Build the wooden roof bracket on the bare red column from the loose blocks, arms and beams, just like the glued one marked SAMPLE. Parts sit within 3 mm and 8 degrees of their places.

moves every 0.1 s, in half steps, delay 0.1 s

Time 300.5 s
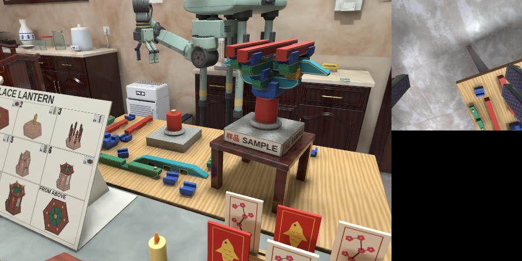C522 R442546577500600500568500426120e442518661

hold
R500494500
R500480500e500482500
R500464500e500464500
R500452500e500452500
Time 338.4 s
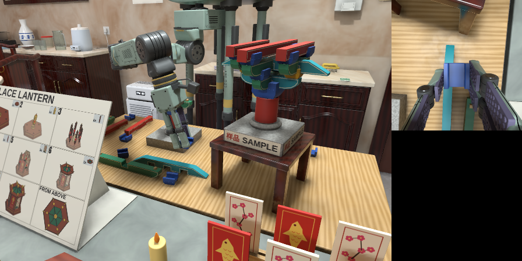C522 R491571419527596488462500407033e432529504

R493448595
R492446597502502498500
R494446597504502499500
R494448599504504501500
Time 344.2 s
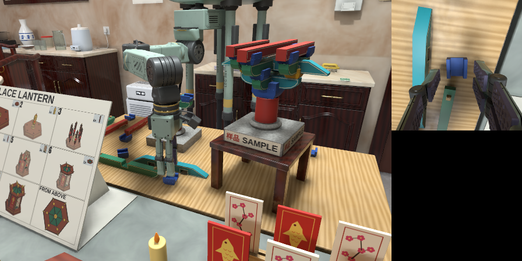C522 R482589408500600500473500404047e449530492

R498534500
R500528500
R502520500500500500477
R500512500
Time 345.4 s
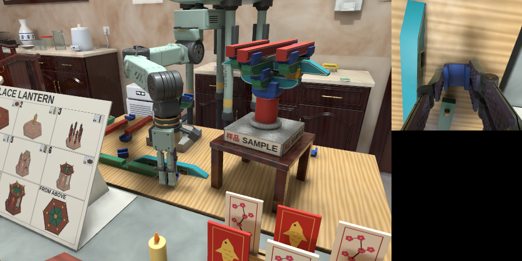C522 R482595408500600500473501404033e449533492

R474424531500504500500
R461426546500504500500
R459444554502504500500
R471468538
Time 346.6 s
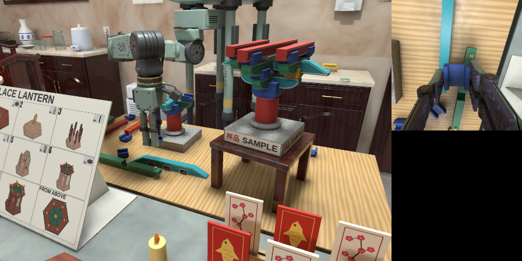C522 R469573424500600500468500405033e431523506

R456448593502506500500
R465446599502506500500
R477446599502506498500e457458582
R490446605502506498500e466442587
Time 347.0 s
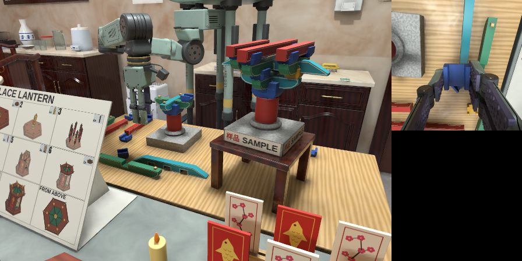C522 R461563442500600499464499407033e419517521

R503448605502506498500e473450582
R513450606502506498500e479462575
R519454605502506498500e482472572
R520466601504506501500
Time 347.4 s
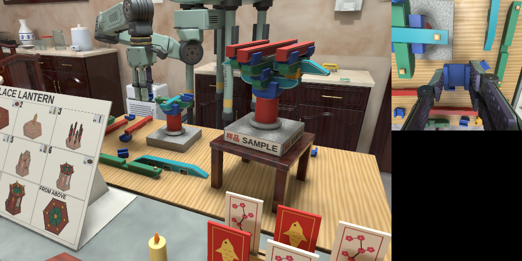C522 R461551466500600499460499408033e412506543

R518484590504506501500
R512510562502504498500
R507528530
R504526511
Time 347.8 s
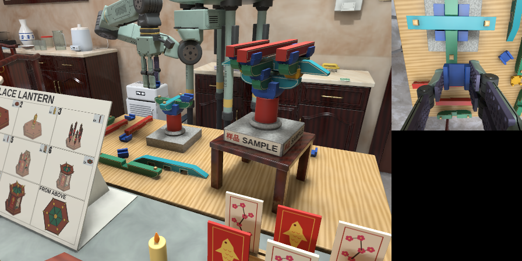C522 R464550482500600499457499410033e409506552

hold
R500500500
hold
R500500498
R510502494
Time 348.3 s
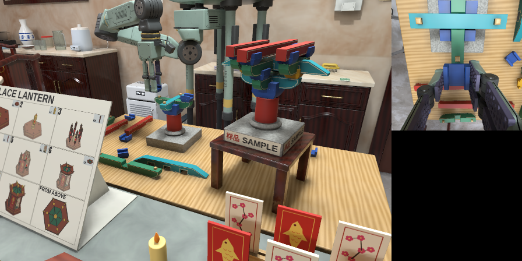C522 R464552482500600500457500410033e409507552

R521504490
R521508490
R512510492
R503514497
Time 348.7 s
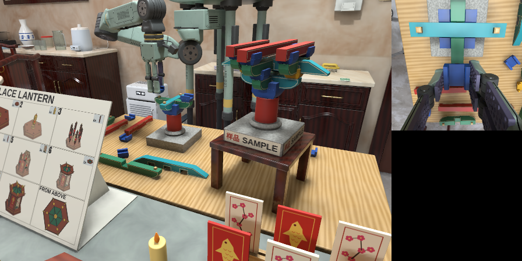C522 R467553481500600500457500410033e410506549

R500516500
R502516500
R502512500
hold
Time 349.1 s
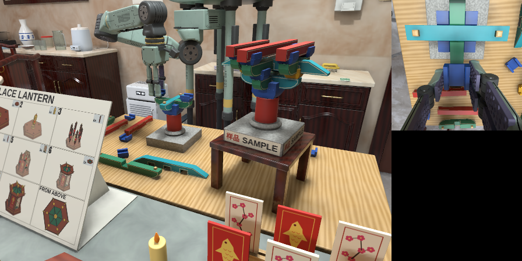C522 R468556481500600500457500410033e409507549

hold
hold
R500500500500500500514
R500500500500500500511
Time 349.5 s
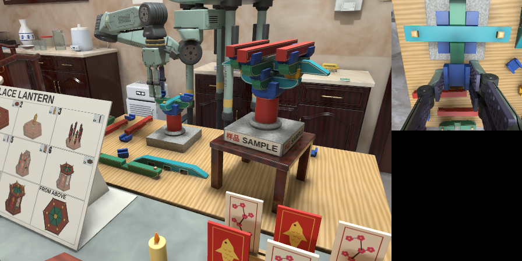C522 R468557481500600500457500410033e409508549

hold
hold
hold
hold
R500490500
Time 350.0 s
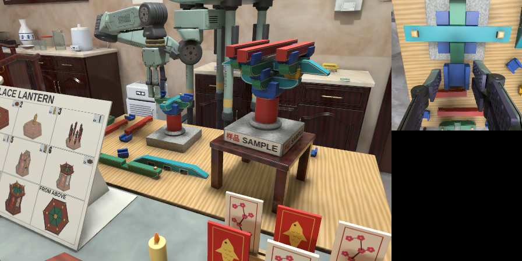C522 R468557481500600500457500410044e409508549

R500472500
R490458491
R468452476500498500500
R443466460500496500503
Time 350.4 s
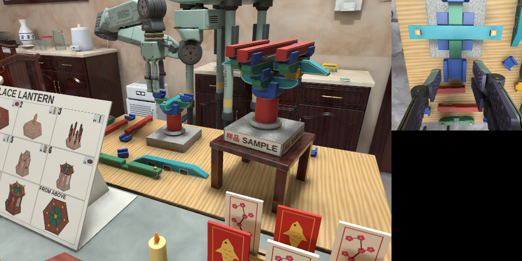C522 R466551480500600500457500410044e410506549

R424488448500496500500
R415508442500496500500
R409518438500494502500
R411524439500494502500
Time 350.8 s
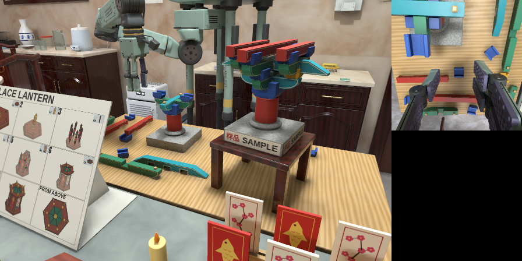C522 R451548469501600500460501408047e410507547

R413528439500494502500
R415534440500494502500
R415542440500494502500
R420552445498494502500
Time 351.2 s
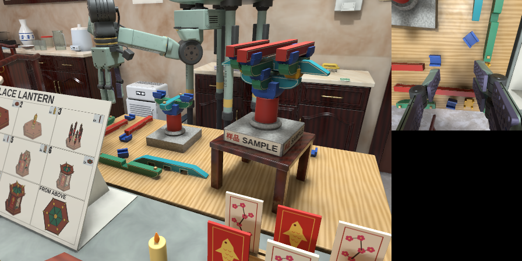C522 R431556455501600501464502407047e410513540

R426562448498496502500
R435576454498496502500
R447588461498494502500
R461594473500494502500
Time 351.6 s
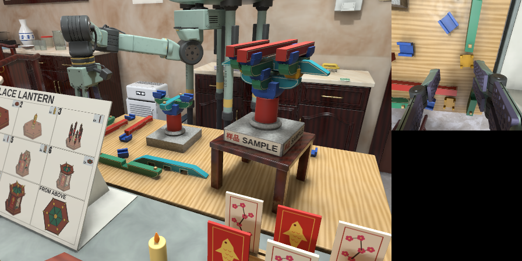C522 R419567447501600501467501406047e411518536

R475592484500494502500
R488582491
R497564495498498502500
R500540498
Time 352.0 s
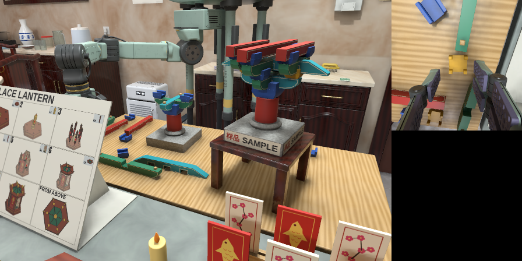C522 R414585443501600501470501405047e411527533

R500518500
hold
R500500500
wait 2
R500512500
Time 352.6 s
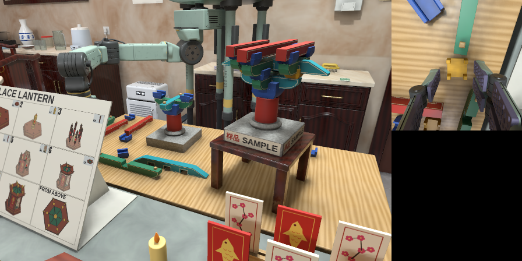C522 R414589443500600500470500405047e411530533

R498524500
R498536500
R500534500
R502528500
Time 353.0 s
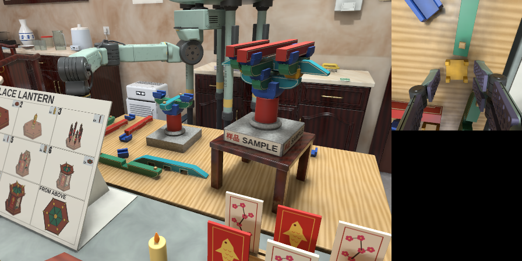C522 R414593443500600500470500405047e411532533

R500520500500500500477
R500512500
hold
hold
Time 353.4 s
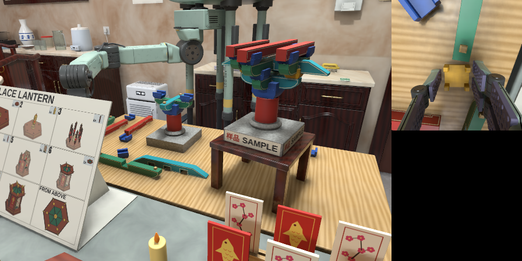C522 R414597443500600501470501405041e411534533

hold
hold
R500496500
R500478500
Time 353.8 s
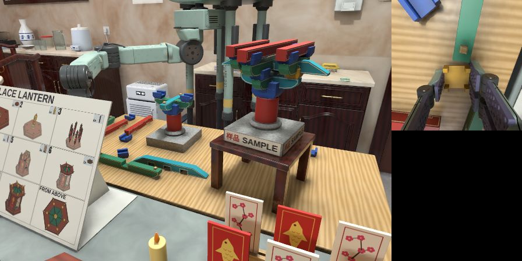C522 R414597443500600500470500405033e410534533

R502456500
R510432509500502500500
R522418519500504500500
R533414528500504500500e494466519
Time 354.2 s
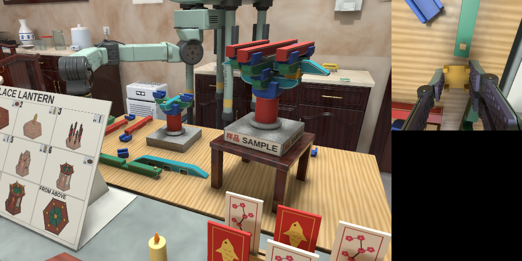C522 R416587444500600500469500405033e410527535

R538426533502504500500e495468523
R528454523
hold
R502500500
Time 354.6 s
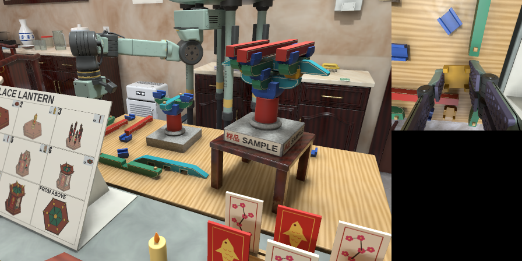C522 R422575450499600500467499406033e409523539

R500502500500500498500
R502498502
R510486509
R523470517500502500500
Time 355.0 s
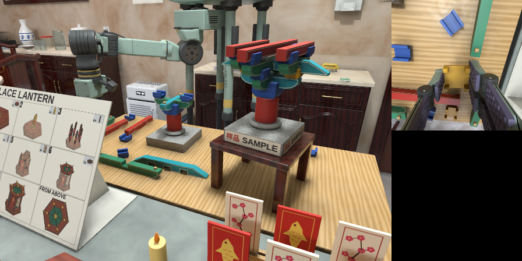C522 R422574450500600501467501406033e409523538

R538448531
R550432542500504500500
R558424550500504500500
R564422552502504498500
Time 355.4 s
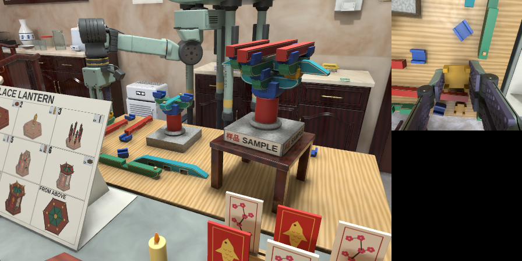C522 R429565455500600500466500406033e409518542

R568424554502504498500
R575426556502504498500
R581434560502506498500
R587442559500506498500
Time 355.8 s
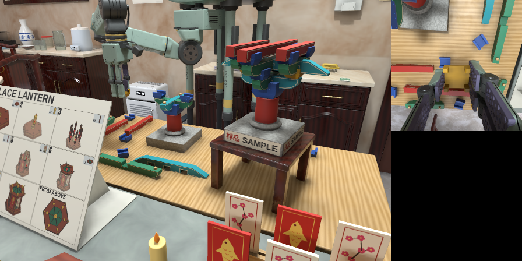C522 R442550466499600500463500407033e409509548

R591458558
R596476557502504498500
R601498552502504498500
R601516550502504498500
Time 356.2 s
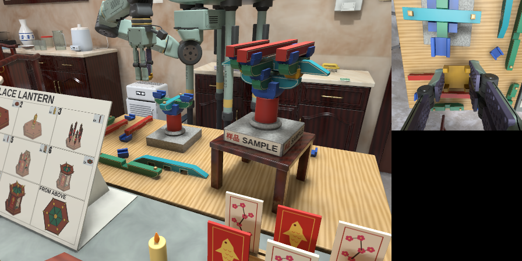C522 R461541478499600500460499408033e411502550

R595534544500504498500
R580546537500504498500
R552552524
R522546511500502498500
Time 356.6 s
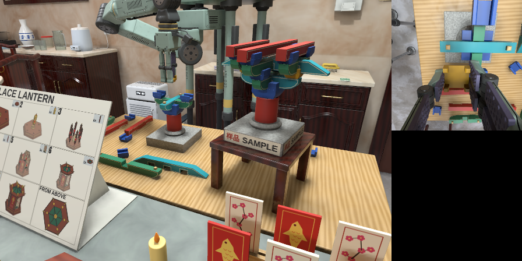C522 R479547487499600500457499410033e413498547

R506528501
R502512500
hold
hold
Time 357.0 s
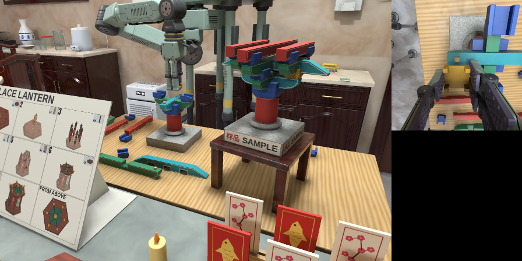C522 R482553489500600500456500410033e413500546

R512502492
R523504489
R521508490
R512510494
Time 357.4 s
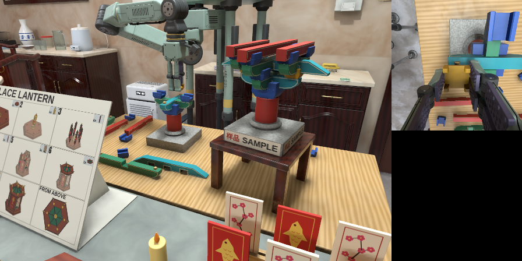C522 R485553488500600500457500410033e414499543

R505514497500500498500
R502516498
R500514500
R500510500
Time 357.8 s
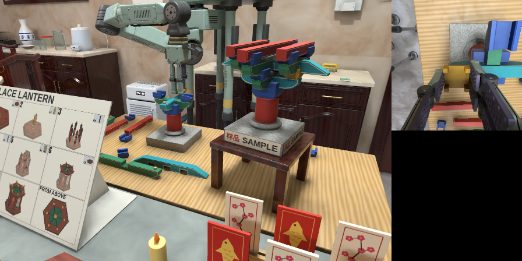C522 R486556487500600501456501410033e415500541

hold
R500502498
hold
hold
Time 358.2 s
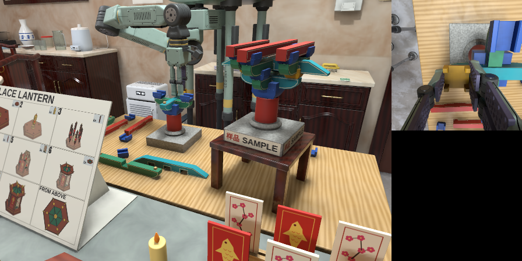C522 R486557487500600501456501410033e414501541

R500500500500500500514
R500500500500500500511
hold
hold
